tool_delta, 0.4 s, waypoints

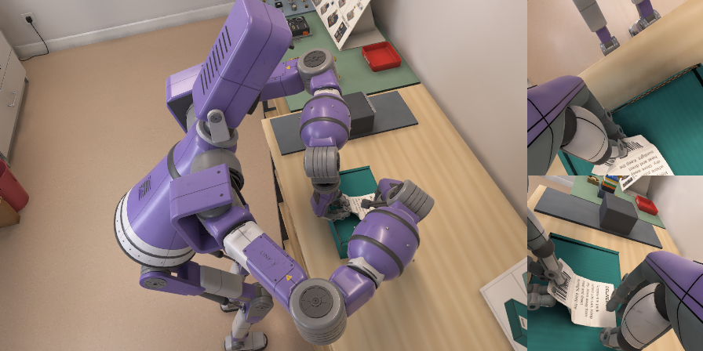R 198 920 620, -15 99 3, 18 -1 98, 20, tips 15 29 124, 21 65 126, 4 64 125, -12 66 122. L 113 934 653, 68 71 18, 69 -71 17, 0, tips 16 -40 125, 21 -50 125, 4 -52 124, -12 -47 122. Base. Camera 1898, -8 77 63, 100 10 0

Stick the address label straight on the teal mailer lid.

R511527519504492476501t500500500i500500500m500500500r500500500 L500500500t503483494i499505498m500505498r500500500 B500500500
